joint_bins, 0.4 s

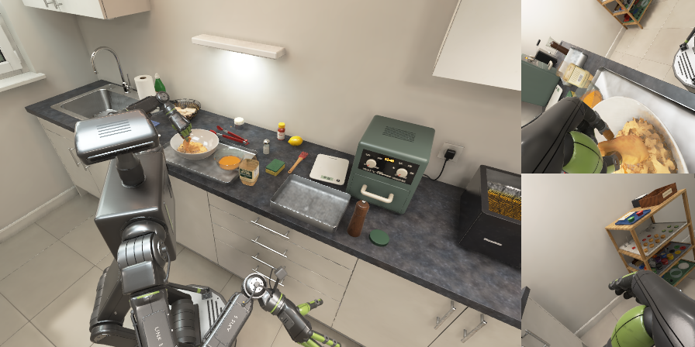R joints 9 60 -20 128 -8 -89 152, 485 -420 111, 90 -4 -43, -4 -100 0, 96, tips 15 -12 123, 21 106 124, 4 106 126, -13 107 121, -27 101 104. L joints 89 128 -86 87 130 -88 -106, 151 612 121, 22 11 -97, -49 87 -1, 10, tips 15 -29 124, 15 -64 126, 7 -44 68, -10 -41 61, -21 -40 55. Torso joints 446. Base. Camera 223 -700 911, 19 75 -63, 97 -24 1

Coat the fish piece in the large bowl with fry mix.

128 128 128 128 128 128 128 255 128 128 128 128 128 128 128 128 128 128 128 128 128 128 128 98 65 125 59 131 82 152 0 128 128 128 128 128 128 128 128 128 128 128 128 128 128 129 128 128 128 128
